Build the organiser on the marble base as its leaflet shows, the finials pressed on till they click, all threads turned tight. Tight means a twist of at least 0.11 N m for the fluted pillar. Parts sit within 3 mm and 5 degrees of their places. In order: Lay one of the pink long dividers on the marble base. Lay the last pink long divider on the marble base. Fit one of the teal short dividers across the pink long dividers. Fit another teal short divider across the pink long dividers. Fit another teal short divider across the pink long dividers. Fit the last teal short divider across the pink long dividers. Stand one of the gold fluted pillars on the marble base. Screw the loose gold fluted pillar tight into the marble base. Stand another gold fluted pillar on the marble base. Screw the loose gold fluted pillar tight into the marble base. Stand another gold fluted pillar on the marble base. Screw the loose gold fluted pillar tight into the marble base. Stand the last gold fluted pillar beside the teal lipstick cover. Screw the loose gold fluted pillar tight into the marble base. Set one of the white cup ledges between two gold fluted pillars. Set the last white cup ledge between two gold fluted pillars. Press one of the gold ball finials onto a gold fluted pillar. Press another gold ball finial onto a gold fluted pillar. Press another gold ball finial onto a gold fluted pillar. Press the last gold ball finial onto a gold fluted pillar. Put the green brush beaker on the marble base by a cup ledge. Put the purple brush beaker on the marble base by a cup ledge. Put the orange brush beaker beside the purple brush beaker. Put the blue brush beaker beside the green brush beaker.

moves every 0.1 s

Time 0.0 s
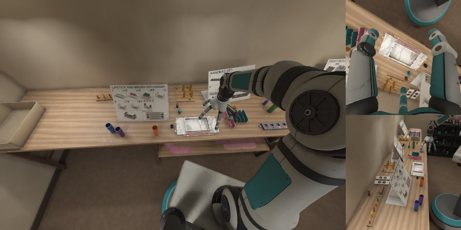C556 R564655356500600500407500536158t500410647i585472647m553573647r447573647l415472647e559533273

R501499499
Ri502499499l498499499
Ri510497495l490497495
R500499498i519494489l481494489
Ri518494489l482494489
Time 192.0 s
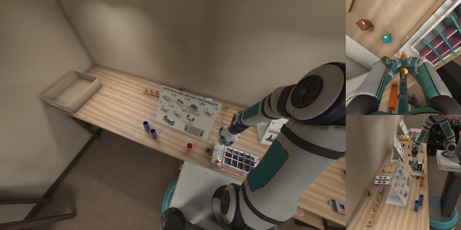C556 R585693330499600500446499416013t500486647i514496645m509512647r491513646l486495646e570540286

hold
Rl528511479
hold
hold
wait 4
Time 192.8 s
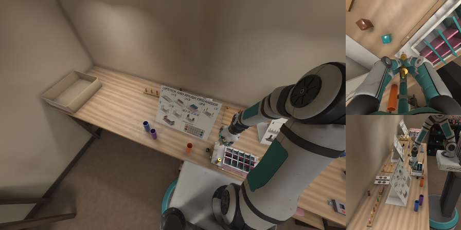C556 R585693330499600500446499416013t500486646i514496645m509512647r491513646l486496646e571540286

R500506499
R500513500501500499500
R500513500
R500509499
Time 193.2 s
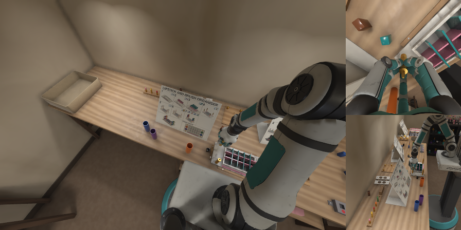C556 R585697330500600500446500416013t500486646i514496645m509512647r491513646l486496646e571542289

R500507498t499521487i476508483l528512479
R500506499
R501503499
hold
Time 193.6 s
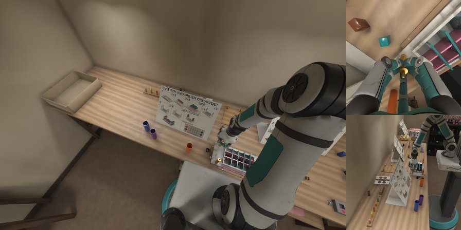C556 R585699331500600500446501416013t500486647i514496646m509512647r491512646l486496646e572543292

hold
Rt499518488i479507485m483479482r513476482l524510482
R501501498500504500500t499516491i482506488m485481485r511478485l521510485
R501501498500522500500t499515491i484506489m486483486r510480486l520509486
R501501498500542500500t499514492i486505491m487485488r509482488l518508488
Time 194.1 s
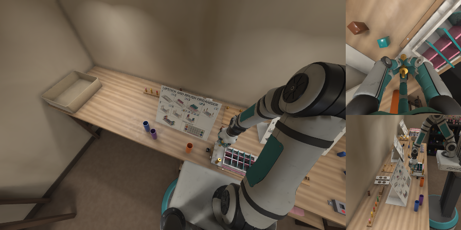C556 R585699330500600501436501424014t500486647i514496646m509512647r491512646l486496646e572543292

R501501498500551500500t499513493i487505492m488485489r509482489l517508489
R501501498500553500500t499512493m488486489r508483489l516508489
R501501499500554500500i488504493m488486490l516508490
R501501499500554500500t499512494m489487490r508483490l516507490
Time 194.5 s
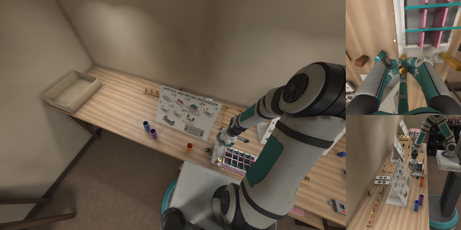C556 R585699330500600501400500490014t500486647i514496646m509512647r491513647l486496646e572543292

R501501499500553500500t499512494i489504493r508484490
R501501499500553500500
R501501499500554500500
R501501499500554501500l515507490
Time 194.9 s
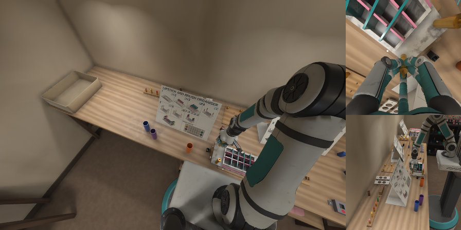C556 R585699330501600500423500564014t500486647i515496646m510512647r491513647l486496646e572543292

R501501499500553501500
R501501499500553500500
R501501499500554500500
R501501499500554500500
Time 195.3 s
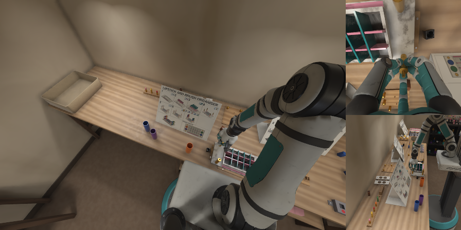C556 R585699330500600500491500600014t500486647i515495646m510512647r491513647l486496646e572543292

R501501499500553500500
R501501499500553500500
R501501499500554500500
R502501499501554500500
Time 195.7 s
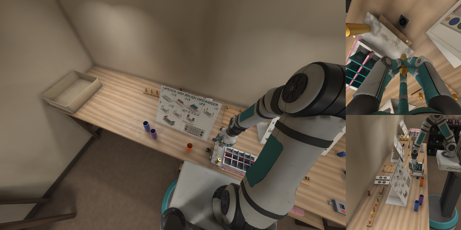C556 R585699330501600500565500576014t500486647i515495646m510512647r491513646l486496646e572543292

R502501499501553500500
R502501499500553501500
R502501499500554501500i489505494m488488491r507484490l515506491
R502501499500554500500
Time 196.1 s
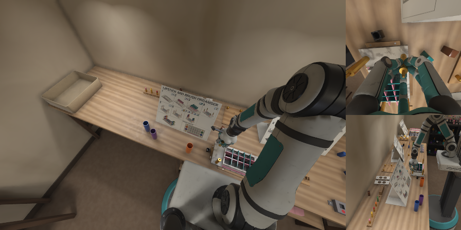C556 R585700330500600500600500508014t500485647i515495646m510512647r491512646l486496646e573543292

R502501499500553500500
R501501499500553500500
R502501499500554499500
R502501498500554499500
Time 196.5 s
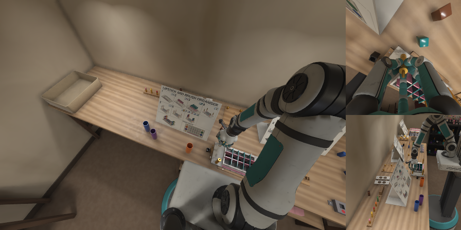C556 R585700330500600500576500435014t500485647i514495646m509512647r490512646l486495646e572544292

R501501498501553500500
R501501498501553500500
R501501498500553500500
R501501498500540500500
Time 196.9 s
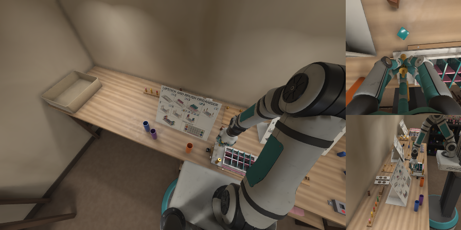C556 R585700330500600501507501400014t500485647i514495646m509512647r490512646l486495646e572543292

R501501498500519500500
hold
hold
Rt500509495i493503496m492492494r506489494l511505494
R501501498499499500500t500503499i498501499m498497499r502497499l503501499
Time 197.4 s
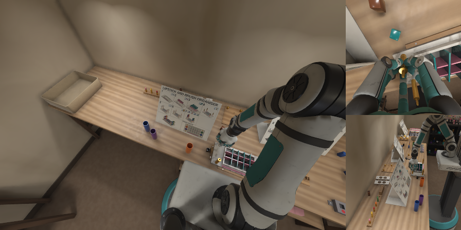C556 R585700330500600501491501400014t500485647i514495646m509512647r490512646l485495647e572543292

R501501498499496500500t500499500i501500500m500501500r499500500l499500500
R501501498500490500500
R501501498500473500500t500499499m501500499r500500499
R501501498500456500500i501499500m501500500r500501500l500500499
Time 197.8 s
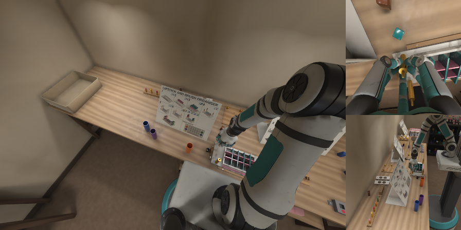C556 R585700330500600500511500401018t500483648i516495646m509514647r489513647l483494647e572544292

R501500499500448500500t500497500i503498500m503503500r499503500l497499500
R501499498500447500500t500493499i506497500m503505500r497506499l494499499
R500499498500447500500i505498500m502504499r498504499
R500499499500447500500t500497500i503499501m501502500r499502500l498500500
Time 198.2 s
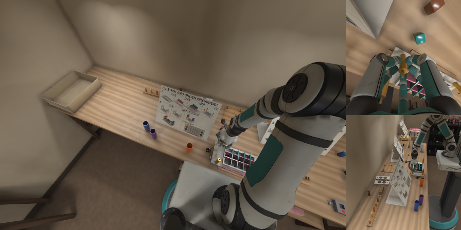C556 R585700330500600500578500437028t500477646i520493646m512517646r487518646l479493646e572544292

R500499499500447500500t500501500
R501499499500447500500t500501500
R501499499500447500500t500501500
R501499499500447500500
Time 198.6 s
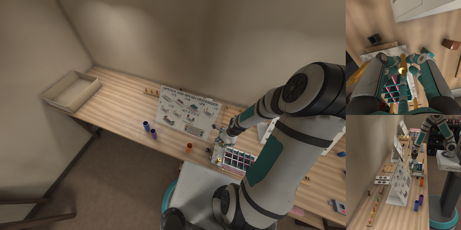C556 R585700330500600500599499512028t500478647i521493647m513518647r487518646l479493647e572544292

R500500499500447500500
R500500499500448500500
R500499499500448500500
R501499499500447500500
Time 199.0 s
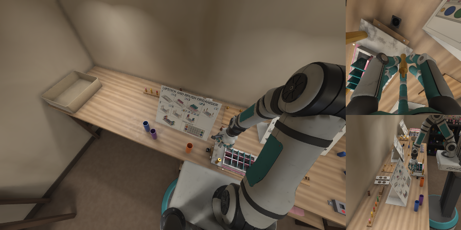C556 R585700330500600500562499579028t500478647i521493647m513518647r487518646l479493647e572544292

R501499498500447500500
R500499498500447500500
R500499499500447500500
R500500499500447500500
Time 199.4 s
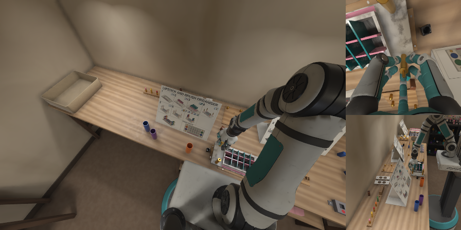C556 R585700330500600500487500599028t500478647i521493647m513518647r487518646l479493647e572544292

R501500499500447500500
R501499499500447500500
R500499499500447500500
R500499499500447500500
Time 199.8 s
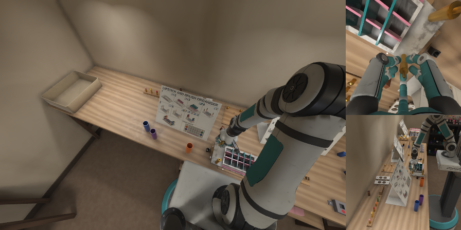C556 R585700330500600500426500568028t500478647i521493647m513518647r487518646l479493647e573544292

R500499498500447499500
R501499498500451499500
R501499499500469500500
hold
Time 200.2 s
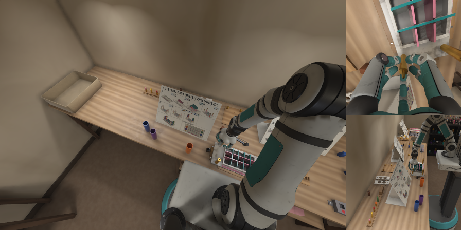C556 R585700330500600500400500498028t500478647i521493647m513518647r487518646l479493647e572544292

hold
hold
R500500498t500504500i496502500m498497500r502498500l503501500
Rt500505500i495502500m497496500r503496500l505501500
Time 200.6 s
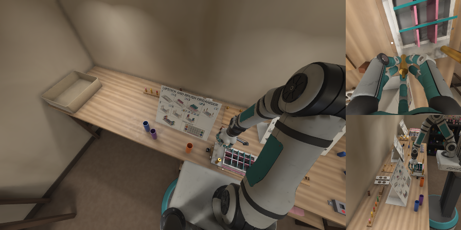C556 R585700330500600500400500497025t500480647i520494647m512517647r488517647l480494647e572544292

R500500499500501500500t500505500i495502500m497495500l505501500
R500500499500502500500t500505500i494502500m497495500r503496500l505502500
R500499499500505500500t500505500i494502500m497495500r503496500l505502500
R501499499500511500500t500501500i494502500m500500499r500499500l503501500
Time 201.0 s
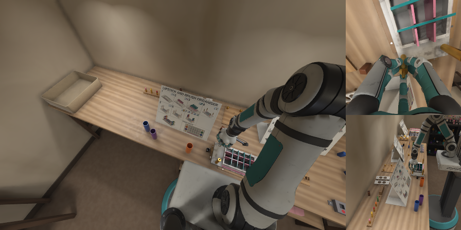C556 R585700330500600500400500503017t500484648i515495648m510513648r490514648l484495648e572544292

R501500499501527500500t500504497i494502496m495494496r503495497l506502496
R501500499501543500500t500508495i488504492m491489492r507490493l512503493
R500499499500551500500t500511494i484506489m488485490r509486490l516504490
R500499499500553500500i485506490m489486490
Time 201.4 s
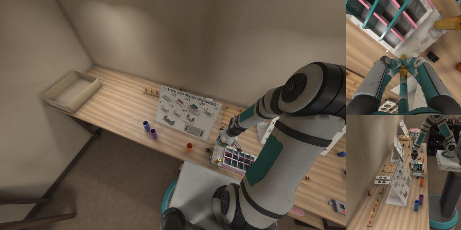C556 R585700330500600500422500562015t500485646i514495647m510512647r491513646l485495647e572544292

R501499499500553500500
R501498499501553500500
R501498499501553500500m489488491r508487492
R501498499500553500500
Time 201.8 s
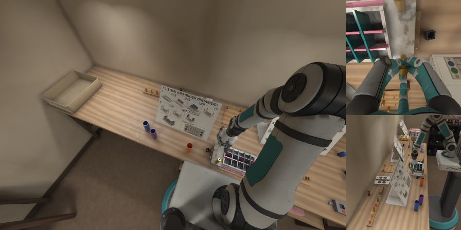C556 R585700330500600500489500599015t500486646i514495647m510512647r491513646l486495646e572544292

R501498500500553500500
R502498499501553500500
R502498499501553500500
R502498499501553500500
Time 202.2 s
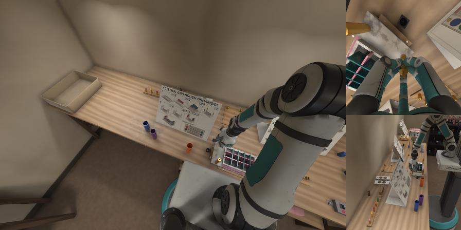C556 R585700330500600500563500577014t500485646i514495647m510512647r491513646l486495646e573544292

R502498499500553500500
R502498499500553500500
R502498499501553500500
R502498499501553500500i485508490m488489491r506487492
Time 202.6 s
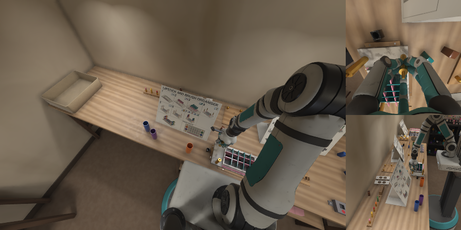C556 R585700330500600500598500519014t500485647i514494647m510512647r491513646l486495646e573544292

R502498499500553500500
R502498499500554500500
R501498498500554500500
R501498498500553500500
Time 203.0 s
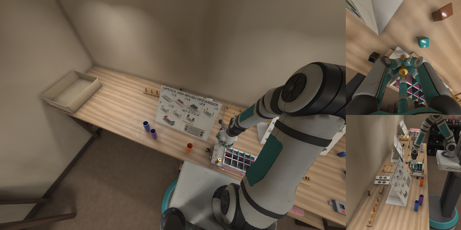C556 R585700330500600500576500435014t500485647i514495647m509512647r490513646l485494647e573544292

R501498498500553500500
R501498498500553500500
R501498498500553500500
R501498498500549499500
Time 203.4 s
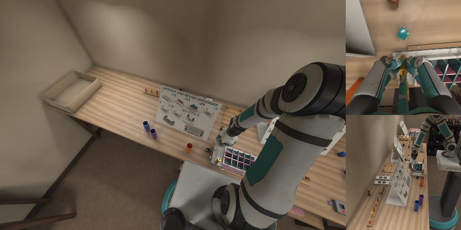C556 R585700330500600500508500400014t500485647i514495647m509512647r490513646l485494647e573544292

R501498498500531499500
Ri486507491r508488492
R501498498500502500500
hold
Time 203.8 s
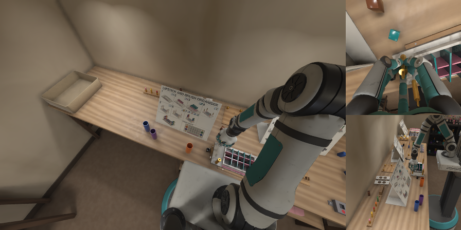C556 R585700330500600500489500401014t500485647i514495647m509512647r490513646l485494647e573544292

Rt500508496i490505494m492491494r506491494l512504494
R501498498500499500500t500503499i496502498m497497498r502497498l504501498
R501498498500498500500t500499500i501500500m500501500r500501500l499500500
R500498498500495500500
R500499498500489500500t500499499m501501499r500500499
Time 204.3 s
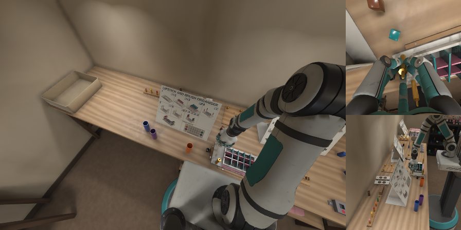C556 R585700330500600500492500400018t500483647i515495647m509514647r489514647l483494647e572544292

R500499499500473500500i501500499r500500499l500500499
R501499499500456500500t500498499i503499499m502502500r498502500l498499499
R501499499500448500500t500495499i506497499m503504500r497505500l495499499
R501499499500447500500t500495500i505498500l495499499
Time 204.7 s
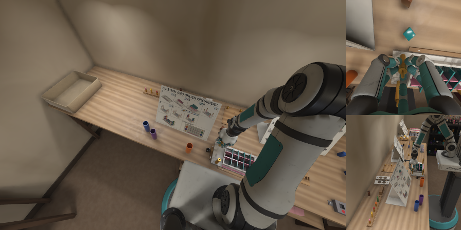C556 R585700330501600500547500412023t500481646i518494646m511516647r488516646l481493646e572544292

R500499499500447500500r499502500l497500500
R500499499500446500500t500499501l499500501
R500499499500446500500
R501500499500447500500
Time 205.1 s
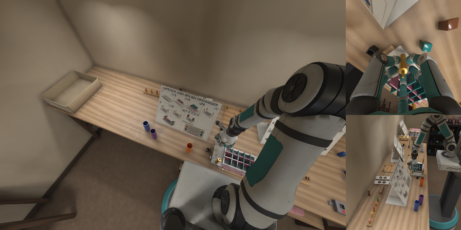C556 R585700330501600500596499472028t500477647i521493646m512518646r486518646l478493647e572544292

R501500499500447500500
R501499499500447500500
R500499499500447500500
R500499498500447500500
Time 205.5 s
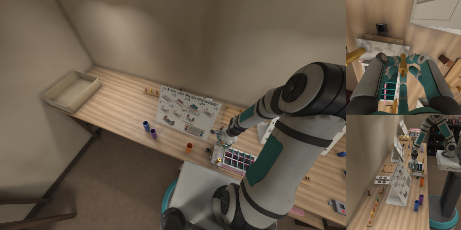C556 R585700330501600501587499549028t500477647i521493646m513518646r487518646l479493647e572544292

R500499498500447500500
R501499499500447500500
R501499499499446500500
R500499499499446500500
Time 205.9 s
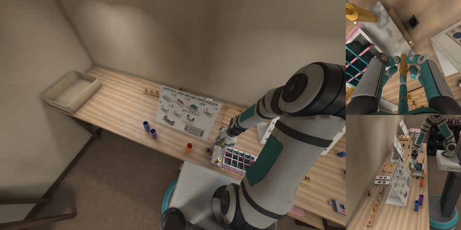C556 R585700330500600500525500597028t500477647i521493646m513518646r487518646l479493647e572544292

R500499499500447500500
R500500499500447500500
R501499498500447500500
R501499499500447500500
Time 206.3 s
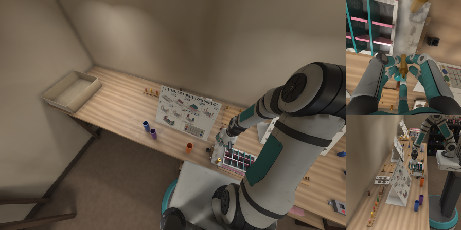C556 R585700330500600500448500586028t500477647i521493646m513518646r487518646l479493647e573544292

R500499499500447500500
R500499499500446500500
R500499499500446500500
R501499499500451500500
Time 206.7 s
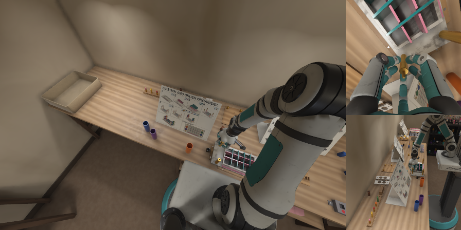C556 R585700330500600500405500532028t500477647i521493646m513518646r487518646l479493647e572544292

R501499498500469500500
hold
hold
R500500499
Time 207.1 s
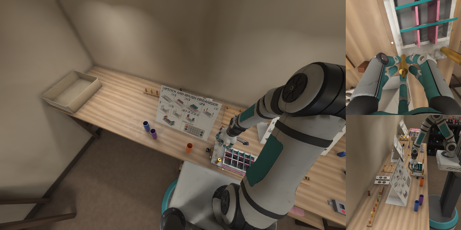C556 R585700330500600500400500495028t500477647i521493646m513518646r487518646l479493647e572544292

Rt500502499i499500500m500499500r501500500l502501499
Rt500506499i496501500m498496500r503497500l505502499
Rt500505500l505502500
Rt500504500i496502500m497496500r502496500l504501500
